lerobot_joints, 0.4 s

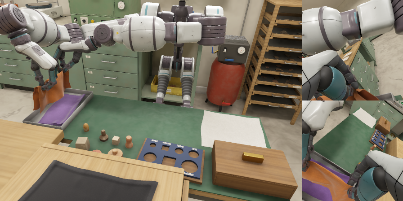R joints 118 51 -53 63 93 -109 -73, 813 -505 172, -2 -26 -96, 5 96 -26, 0, tips 22 50 151, 30 69 154, 6 69 153. L joints 137 -5 -96 84 74 -26 30, 656 -497 172, 12 -40 -91, -23 88 -42, 0, tips 11 -57 150, 30 -61 152, 5 -74 157. Torso joints 273. Camera 1501 22 576, -84 -11 -53, -15 99 3
{"right_j1.pos": 117.7, "right_j2.pos": 51.3, "right_j3.pos": -53.1, "right_j4.pos": 63.1, "right_j5.pos": 93.0, "right_j6.pos": -108.9, "right_j7.pos": -72.8, "right_grip.pos": 0, "right_thumb_x.pos": 22.1, "right_thumb_y.pos": 50.0, "right_thumb_z.pos": 151.1, "right_index_x.pos": 30.3, "right_index_y.pos": 68.8, "right_index_z.pos": 153.7, "right_middle_x.pos": 5.7, "right_middle_y.pos": 69.5, "right_middle_z.pos": 153.3, "left_j1.pos": 136.9, "left_j2.pos": -4.7, "left_j3.pos": -95.8, "left_j4.pos": 83.8, "left_j5.pos": 73.7, "left_j6.pos": -26.2, "left_j7.pos": 30.3, "left_grip.pos": 0, "left_thumb_x.pos": 11.4, "left_thumb_y.pos": -57.3, "left_thumb_z.pos": 149.6, "left_index_x.pos": 30.3, "left_index_y.pos": -61.2, "left_index_z.pos": 152.0, "left_middle_x.pos": 5.0, "left_middle_y.pos": -73.7, "left_middle_z.pos": 157.0, "t1.pos": 272.6}

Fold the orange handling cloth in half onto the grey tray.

{"right_j1.pos": 119.3, "right_j2.pos": 51.4, "right_j3.pos": -54.5, "right_j4.pos": 58.7, "right_j5.pos": 89.3, "right_j6.pos": -110.4, "right_j7.pos": -79.1, "right_grip.pos": 0, "right_thumb_x.pos": 23.1, "right_thumb_y.pos": 60.5, "right_thumb_z.pos": 147.4, "right_index_x.pos": 29.7, "right_index_y.pos": 60.1, "right_index_z.pos": 150.5, "right_middle_x.pos": 6.4, "right_middle_y.pos": 66.6, "right_middle_z.pos": 152.4, "left_j1.pos": 130.4, "left_j2.pos": -9.0, "left_j3.pos": -91.0, "left_j4.pos": 79.9, "left_j5.pos": 58.6, "left_j6.pos": -28.2, "left_j7.pos": 38.1, "left_grip.pos": 0, "left_thumb_x.pos": 23.3, "left_thumb_y.pos": -67.5, "left_thumb_z.pos": 146.6, "left_index_x.pos": 29.7, "left_index_y.pos": -57.3, "left_index_z.pos": 150.2, "left_middle_x.pos": 6.8, "left_middle_y.pos": -60.7, "left_middle_z.pos": 151.0, "t1.pos": 271.0}
